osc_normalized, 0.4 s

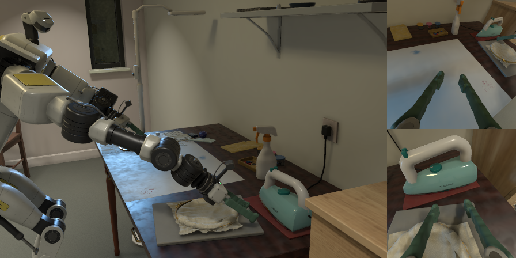R 791 -736 791, 77 -6 -64, -8 -100 -1, 66. L 558 -163 882, 71 -38 -60, -47 -88 0, 40. Camera 335 -1779 1379, 25 93 -27, 96 -27 -3

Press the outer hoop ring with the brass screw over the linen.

[-0.003, 0.032, -0.118, -0.003, 0.008, -0.003, -0.07, 0.002, 0.003, 0.000, 0.000, 0.000, 0.001, 0.35]
